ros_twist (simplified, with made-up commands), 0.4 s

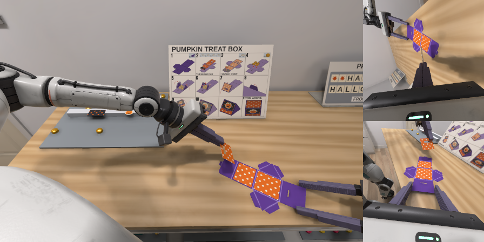R 491 -148 18, 0 85 -53, 100 0 0, 75. L 496 120 93, 44 -65 -62, -32 53 -78, 0. Base. Head 31 43. Camera 141 43 500, 63 38 -68, 52 -86 0

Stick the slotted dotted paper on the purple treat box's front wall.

right_twist: {linear: {x: 0.000, y: 0.000, z: 0.000}, angular: {x: 0.00, y: 0.00, z: 0.00}}
right_gripper: {position: 0.070}
left_twist: {linear: {x: 0.008, y: -0.095, z: -0.001}, angular: {x: 0.00, y: 0.00, z: -0.23}}
left_gripper: {position: 0.000}
cmd_vel: {linear: {x: 0.000, y: 0.000}, angular: {z: 0.000}}
head: {pan: 0.00, tilt: 0.00}
